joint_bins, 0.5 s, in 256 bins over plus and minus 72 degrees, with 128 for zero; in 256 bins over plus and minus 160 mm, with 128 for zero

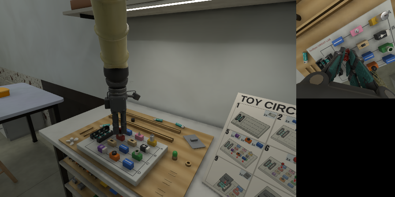R joints 141 32 4 104 -43 -41 -90, 711 -426 886, 1 0 -100, -96 -29 -1, 14. Torso joints 595. Camera 196 -602 1213, 93 12 -35, 13 -99 1

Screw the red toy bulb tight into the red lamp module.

127 107 111 127 169 138 209 28 128
